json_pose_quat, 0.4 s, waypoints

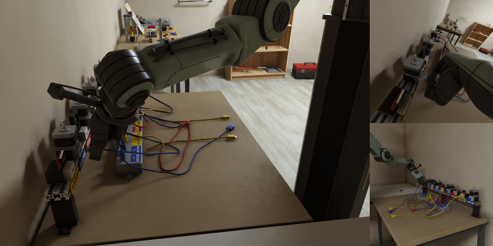R 744 -11 100, 29 -18 -94, -42 -91 5, 5, tips 23 39 128, 24 71 130, 8 55 75, -14 52 67. Base. Camera 834 571 434, -42 -80 -43, -88 47 -1
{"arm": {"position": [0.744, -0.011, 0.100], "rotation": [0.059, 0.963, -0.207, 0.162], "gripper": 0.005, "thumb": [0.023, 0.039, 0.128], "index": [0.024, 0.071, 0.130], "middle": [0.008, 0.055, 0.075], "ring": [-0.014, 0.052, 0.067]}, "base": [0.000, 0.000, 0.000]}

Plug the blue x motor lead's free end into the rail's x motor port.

{"arm": {"position": [0.750, -0.016, 0.099], "rotation": [0.048, 0.970, -0.169, 0.165], "gripper": 0.000, "thumb": [0.024, 0.045, 0.126], "index": [0.025, 0.064, 0.127]}}
